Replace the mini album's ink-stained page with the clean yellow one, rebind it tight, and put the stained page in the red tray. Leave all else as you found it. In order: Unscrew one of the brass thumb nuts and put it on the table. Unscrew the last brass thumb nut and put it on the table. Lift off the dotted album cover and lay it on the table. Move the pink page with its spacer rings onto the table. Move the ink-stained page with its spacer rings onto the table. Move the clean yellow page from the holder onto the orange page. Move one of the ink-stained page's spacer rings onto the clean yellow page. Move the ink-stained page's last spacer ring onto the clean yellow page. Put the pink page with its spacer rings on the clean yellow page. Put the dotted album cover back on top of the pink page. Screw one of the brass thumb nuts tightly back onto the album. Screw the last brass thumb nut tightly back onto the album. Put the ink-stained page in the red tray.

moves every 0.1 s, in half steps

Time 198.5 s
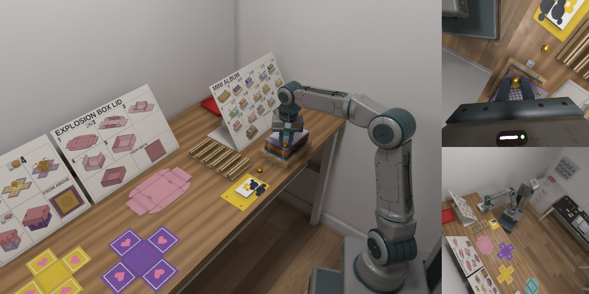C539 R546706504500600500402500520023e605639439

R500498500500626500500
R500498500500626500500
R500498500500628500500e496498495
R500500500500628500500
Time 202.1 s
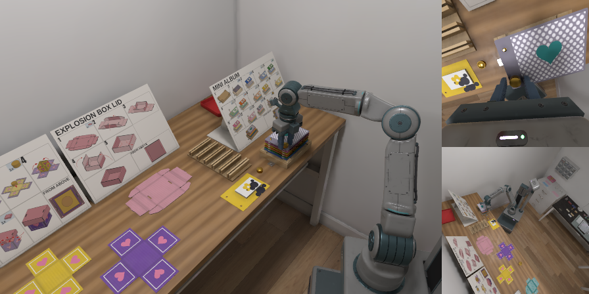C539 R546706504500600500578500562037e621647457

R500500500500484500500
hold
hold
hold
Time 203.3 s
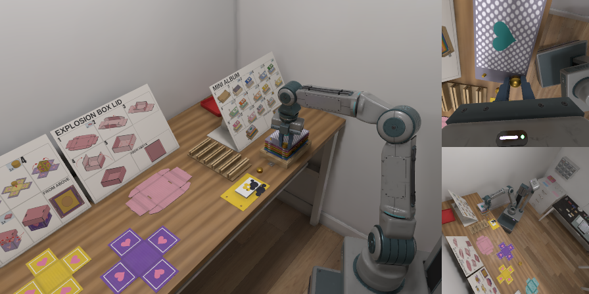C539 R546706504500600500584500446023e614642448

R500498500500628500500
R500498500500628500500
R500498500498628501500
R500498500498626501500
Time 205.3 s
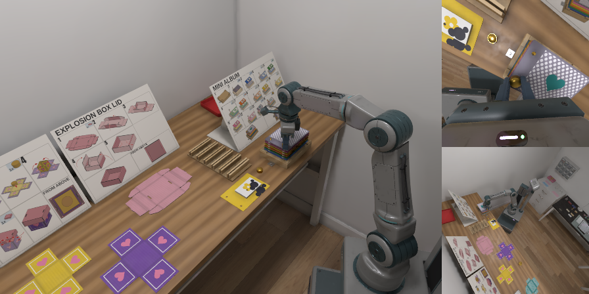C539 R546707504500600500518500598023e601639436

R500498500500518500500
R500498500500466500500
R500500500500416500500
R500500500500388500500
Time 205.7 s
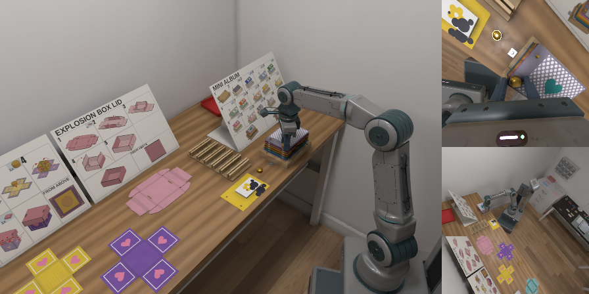C539 R546706504500600500487500599037e602639437

R500500500500374500500
R500500500500372500500
R500500500500372500500
R502500499500372500500e515500508
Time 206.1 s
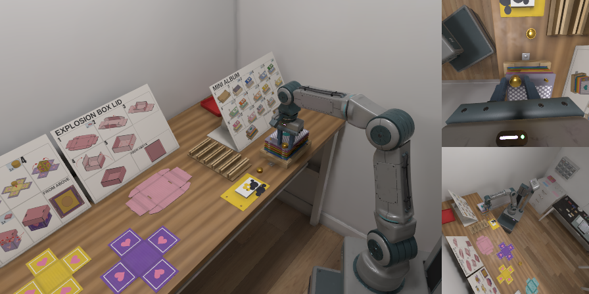C539 R546706504500600500415500552037e603639438

R500502500500372500500
R500502500500372500500
R498500499500372500500
R500498500502372499500
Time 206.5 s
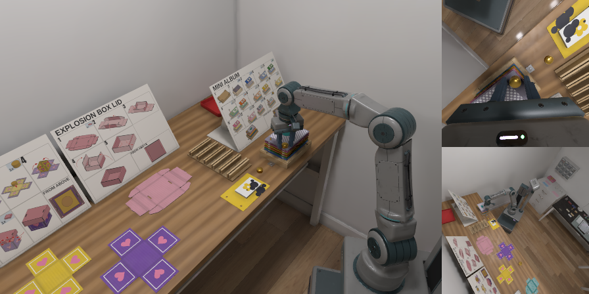C539 R546706504500600500406500466037e605639440

R502500501502372499500e515504510
R500500500500372500500
R500500500500372500500
R500500500500372500500
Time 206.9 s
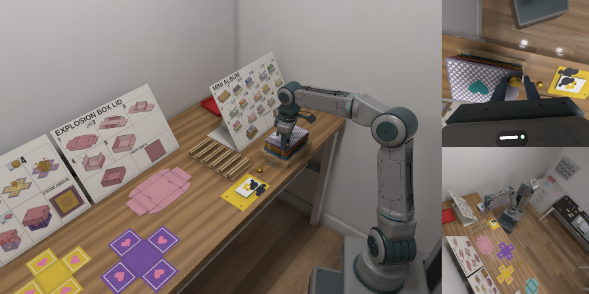C539 R546706504500600500467500406037e608640442

R502500499500372500500
R500500500500372500500e517504518
R499500498502372499500
R500500500502376499500
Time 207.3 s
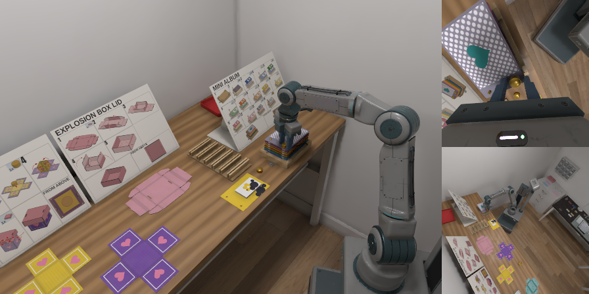C539 R546706504500600500553500415037e611641445

R500500500500396500500
R500500500500424500500e515508517
R500500500500458500500
hold
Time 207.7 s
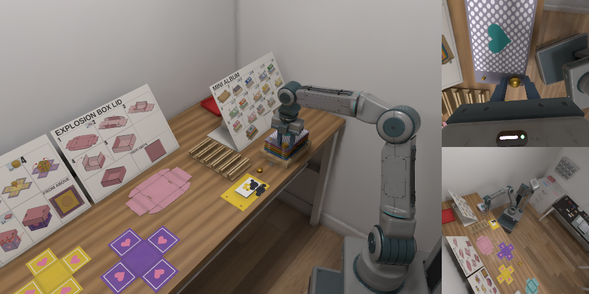C539 R546706504500600500585500448037e614642448

hold
hold
hold
R500500500500522500474
R500500500500548500500
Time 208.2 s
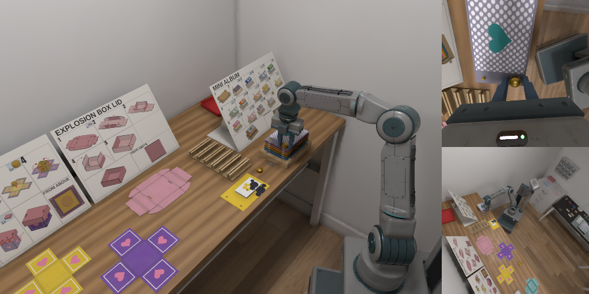C539 R546706504500600500585500447032e613642448

R500500500500578500500
R500500500500600500500
R500500500498610501500
R500500500498612501500
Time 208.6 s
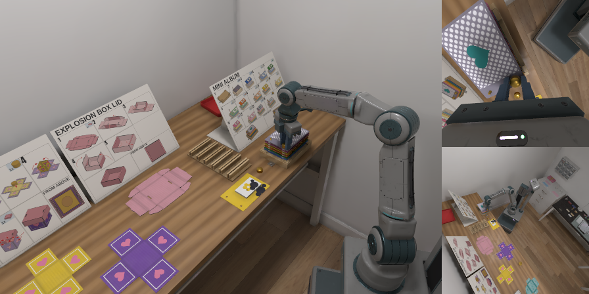C539 R546706504500600500533500406024e610640444

R500500500500614500500
R502500499500614500500e492496492
R502500499498614501500
R502500499498614501500
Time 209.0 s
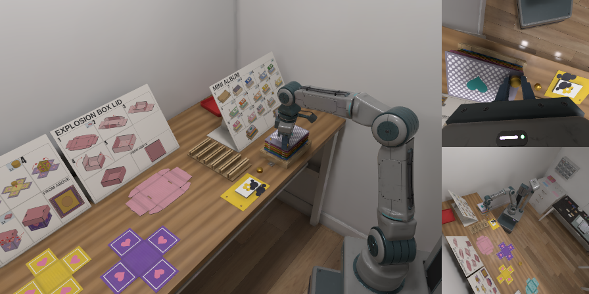C539 R546706504500600500456500410024e608640442

R500500500498614501500
R498500501498608501500
R498500501498590501500
R500500500498570501500
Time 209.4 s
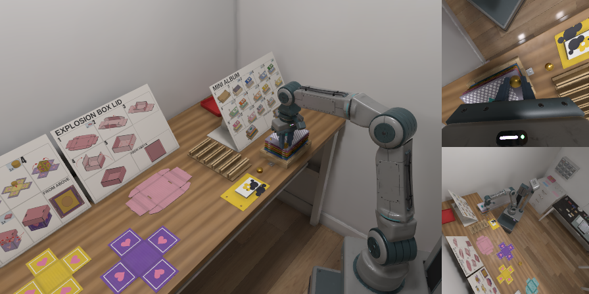C539 R546706504500600500407500462024e606639440

R500500500500552500500
R500500500500542500500
R500500500500546500500
R500498500500556500500
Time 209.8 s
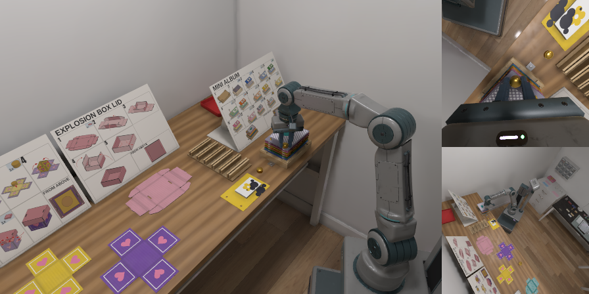C539 R546707504500600500400500496024e605639439

R500498500500564500500
R500498500500566500500e502500499
R500500500500568500500
R500500500500568500500
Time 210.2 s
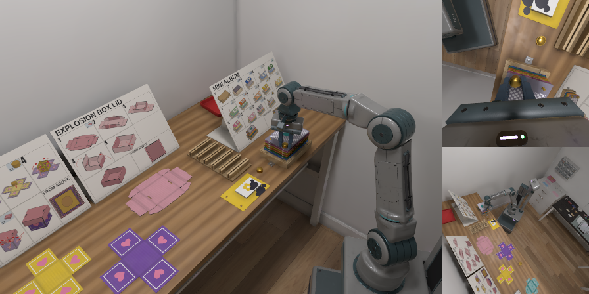C539 R546707504500600500408500540024e604639439

R500498500501566502500
R500498500501564502500
R502498499500550500500
R500500500500534500500
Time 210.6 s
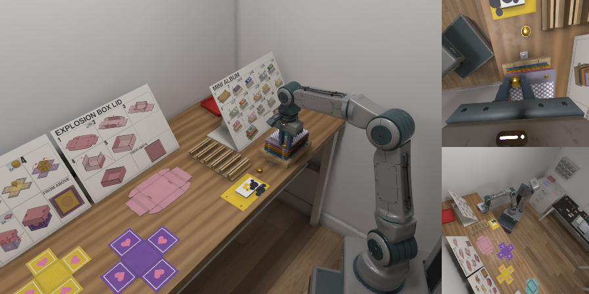C539 R546706504500600500433500574024e603639438

R502498499500526500500
R502498499500524500500
R499498498500524500500
R499500498500522500500
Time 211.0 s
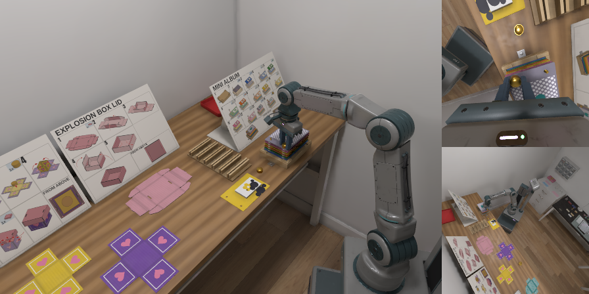C539 R546706504500600500446500584024e603639438

R500498500500522500500
R502498499498522501500
R500500500498524501500
R500500500500524500500
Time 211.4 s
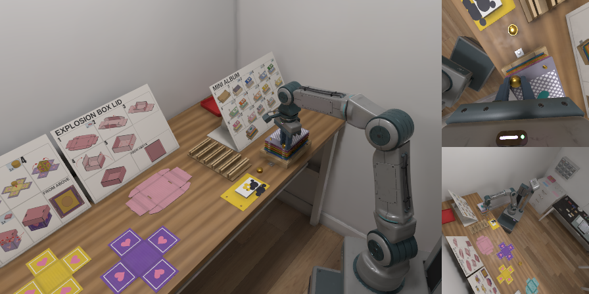C539 R546706504500600500460500592024e602639437

R500498500500522500500
R500500500500524500500
R500500500500538500500
R500500500500556500500
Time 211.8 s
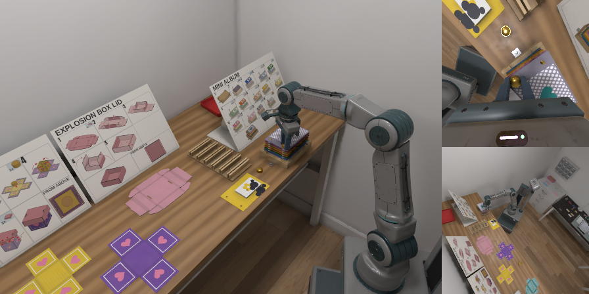C539 R546706504500600500478500598023e602639437

R500498500500566500500
R500498500500564500500
R500500500500476500500
hold
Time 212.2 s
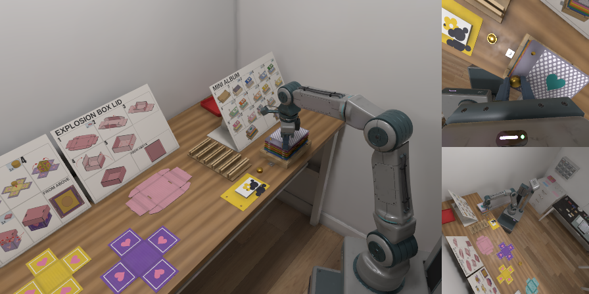C539 R546706504500600500503500600023e601639436

hold
hold
hold
R498500501500498500514
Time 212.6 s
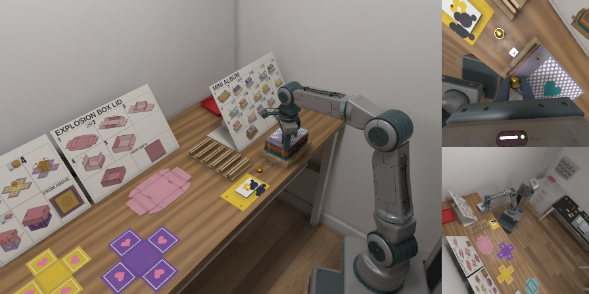C539 R546706504500600500490500600025e601639437

hold
R500500500
hold
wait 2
R500486500
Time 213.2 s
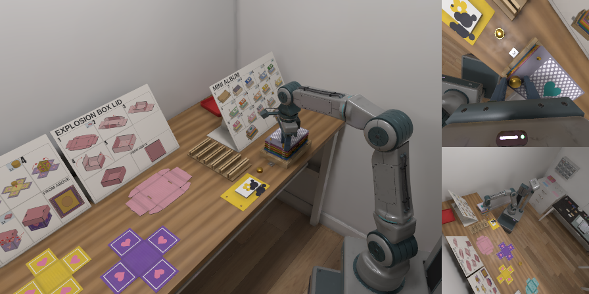C539 R546706504500600500489500599037e601639437

R498474501500498500500
R493468498500482500500
R486474494500462500500
R474484489500432500500
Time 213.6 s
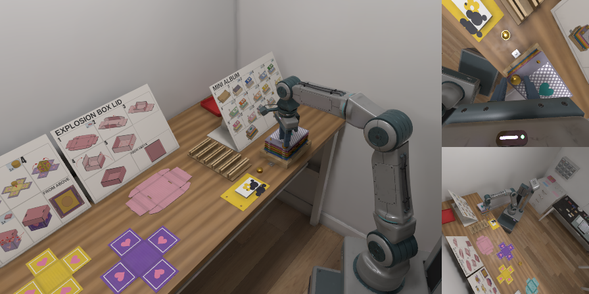C539 R544701504500600500472500596037e601639437

R464494483500406500500
R457500481500390500500
R457504481500384500500e497506518
R457512481500382500500e497508519
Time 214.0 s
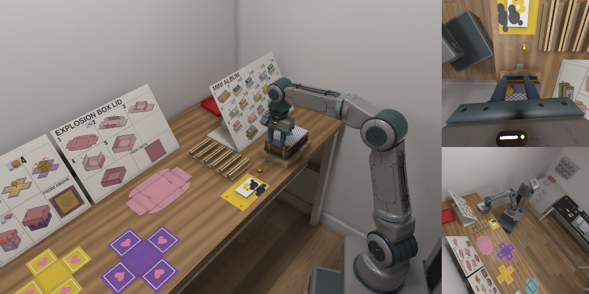C539 R536701500500600500413500550037e599640439

R458522483501382502500e495508520
R455536481501382502500e491510521
R455548481502382499500e490512525
R457556481502386499500
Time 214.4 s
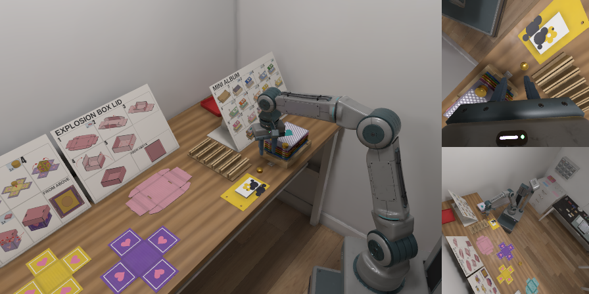C539 R527709496500600500405500470037e598642443

R460554482500394500500
R469542486500418500500
R479528491500444500500
R490512494501472502500
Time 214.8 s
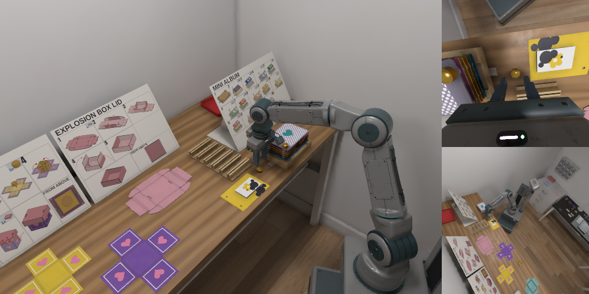C539 R521716493500600500432500426037e596644448

hold
hold
hold
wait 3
R500510500
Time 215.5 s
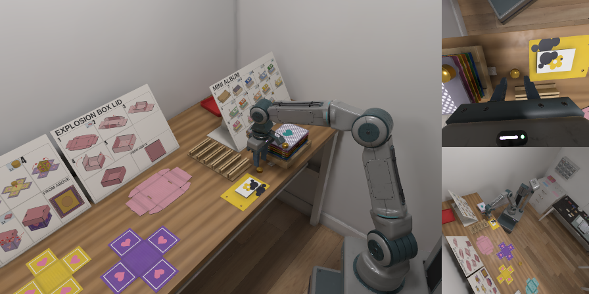C539 R521716493499600500433500425037e596644448

R500522500
R501540502
R502548501499500498500
R500546500
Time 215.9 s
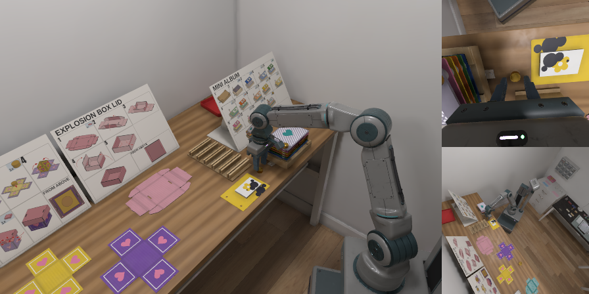C539 R522723493500600500433500425037e595645449

R500532500
R500516500
hold
hold
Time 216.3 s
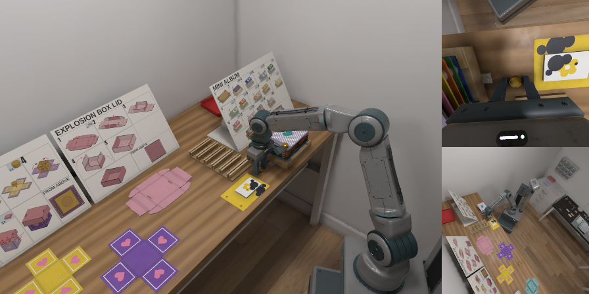C539 R522728493500600500433500425037e595646451

R500500500500500500481
hold
hold
hold
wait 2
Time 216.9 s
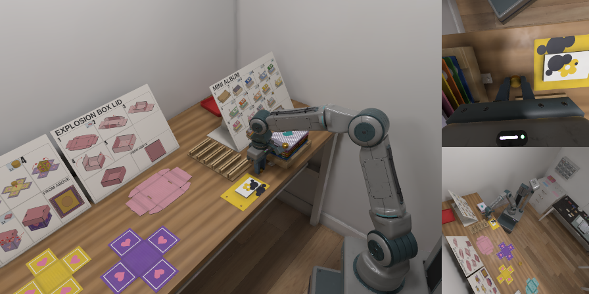C539 R522728493500600500433500425023e595646451

R500490500500484500500
R500478500500464500500e512500505
R500458500501432502500e517500508
R500442500500406500500e519500507
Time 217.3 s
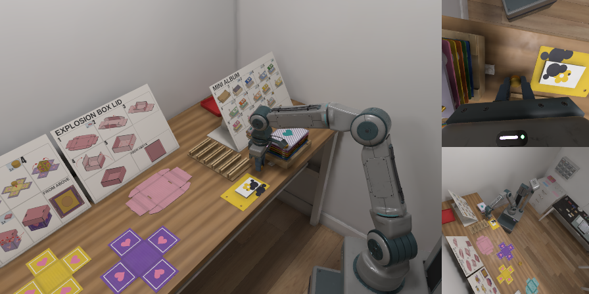C539 R521722493500600500461500408023e596646451

R500432500500390500500e517500508
R500430500500384500500e516502512
R502430499500382500500e514506515
R502432501500380500500e513508517
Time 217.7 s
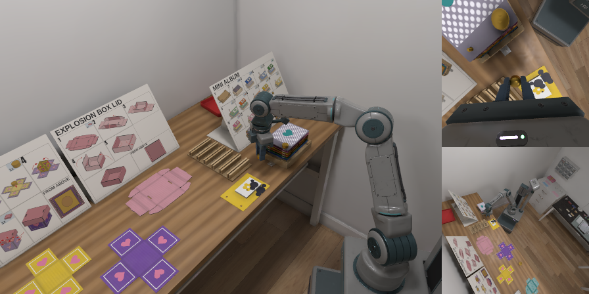C539 R522708493500600500540500408023e600646453

R507442510500380500500e513512523
R515456523500380500500e516514529
R525476537500380500500e522520535
R532490547500380500500e526524542
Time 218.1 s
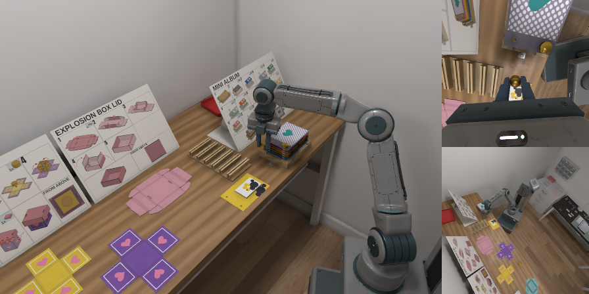C539 R525700499500600500595500469023e603649459

R538498554500382500500e529528546
R538498554501382502500e529528544
R537496550501384502500e526532542
R532496549500392500500e522532542
